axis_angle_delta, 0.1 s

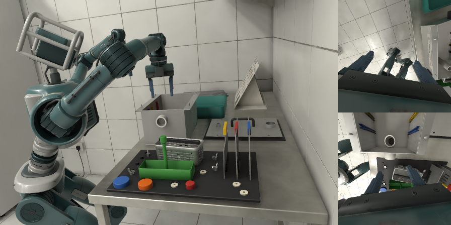R 437 -110 249, 0 1 -100, 97 -23 0, 66. L 327 329 302, 0 0 -100, 49 -87 0, 110. Base. Camera 222 -1132 464, 22 94 -27, 96 -25 -10

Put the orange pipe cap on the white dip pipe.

right position: -1.5 -6.3 0.0; rotation: -0.88 0.46 0.09 0.3
left position: 0.0 0.0 0.0
base: 0.0 0.0 0.0
